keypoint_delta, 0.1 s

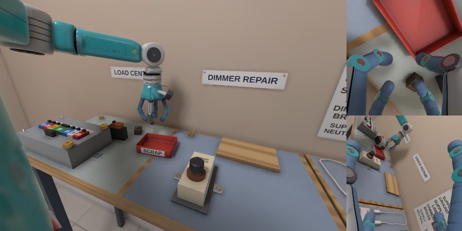R 400 -15 -51, -64 7 76, 76 -5 64, 126, tips 0 -73 123, 72 0 123, 0 72 123, -72 0 123. L -71 213 503, -2 100 3, -8 3 -100, 43, tips 0 28 123, 28 0 123, 0 -28 123, -28 0 123. Base. Head 48 22. Camera 1151, 0 37 93, 100 0 0

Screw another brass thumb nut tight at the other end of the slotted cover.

R500500500500500499500500500 L551511509514501508488500499i501500500m500500500r500500500 B500500500
